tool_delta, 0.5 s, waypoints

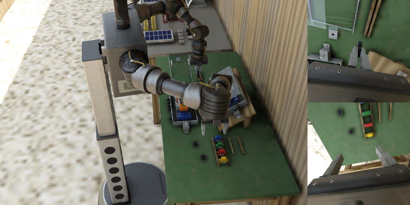R 224 1102 1072, 0 100 0, 100 0 4, 89. L 223 1230 1740, 0 100 0, 100 0 4, 8. Base. Camera 1329, -3 65 76, 100 5 0

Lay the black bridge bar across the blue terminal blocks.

R500500500 L322433458500500500492 B500500500
